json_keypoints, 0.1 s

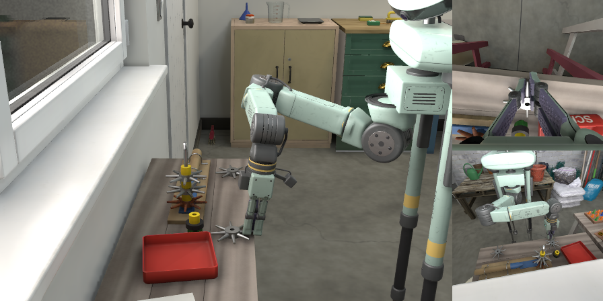R 569 248 22, 12 2 -99, -19 98 0, 6. Base. Camera 521 1411 644, 9 -93 -35, -100 -9 0
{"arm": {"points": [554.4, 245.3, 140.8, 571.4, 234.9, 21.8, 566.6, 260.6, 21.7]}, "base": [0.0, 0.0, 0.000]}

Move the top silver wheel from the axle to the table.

{"arm": {"points": [554.3, 245.3, 140.8, 572.8, 227.5, 21.8, 565.2, 268.0, 21.7]}}
